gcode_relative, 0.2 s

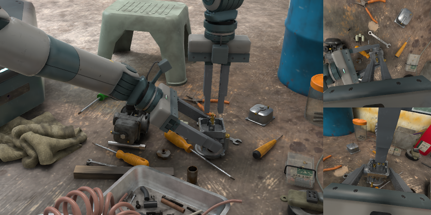R 756 187 45, 73 42 -54, 50 -87 0, 88. L 753 184 123, 2 -4 -100, 88 48 0, 19. Camera 1064 -588 590, -44 75 -50, 86 51 1

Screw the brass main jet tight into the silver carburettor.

T1 G91 G1 X0.0 Y0.0 Z0.0 A0.0 B0.0 C0.0 S79.7
T2 G91 G1 X0.0 Y-0.1 Z-1.9 A1.0 B0.4 C6.0 S19.2
